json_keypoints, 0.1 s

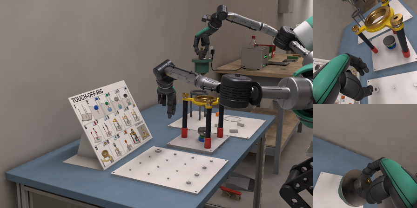R 649 -253 371, 0 0 -100, 94 -33 0, 24, tips 15 27 124, 24 65 125, 7 66 126, -10 42 56, -22 42 51. L 592 204 171, 0 0 -100, -34 94 0, 33, tips 15 -23 124, 24 -71 125, 6 -71 125, -10 -40 66, -21 -39 59. Base. Camera -87 1592 587, 46 -86 -24, -88 -47 1
{"right": {"points": [649.2, -252.9, 491.4, 628.5, -246.1, 371.4, 669.7, -260.6, 371.4], "thumb": [15.4, 26.9, 124.0], "index": [23.5, 65.2, 125.3], "middle": [6.7, 66.0, 125.5], "ring": [-10.1, 42.5, 56.0], "little": [-22.1, 41.5, 50.8]}, "left": {"points": [592.5, 204.2, 291.2, 583.5, 229.2, 171.2, 601.4, 179.2, 171.2], "thumb": [15.1, -22.7, 124.4], "index": [23.8, -70.5, 125.0], "middle": [6.0, -70.9, 125.0], "ring": [-9.8, -40.3, 66.0], "little": [-21.1, -38.9, 59.3]}, "base": [0.0, 0.0, 0.000]}

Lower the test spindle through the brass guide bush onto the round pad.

{"right": {"points": [626.7, -209.6, 505.9, 612.6, -204.9, 386.0, 639.7, -214.4, 385.9], "thumb": [19.4, 64.8, 107.8], "index": [20.7, 45.4, 118.1], "middle": [5.5, 45.8, 115.9], "ring": [-10.5, 42.0, 56.6], "little": [-21.7, 41.5, 50.7]}, "left": {"points": [590.3, 205.2, 292.2, 581.6, 229.9, 172.1, 599.4, 180.4, 172.2], "thumb": [15.1, -22.3, 124.5], "index": [23.7, -70.6, 124.9], "middle": [6.2, -70.6, 124.9], "ring": [-9.9, -40.4, 65.7], "little": [-20.9, -39.6, 58.6]}, "base": [-0.1, 0.0, 0.000]}
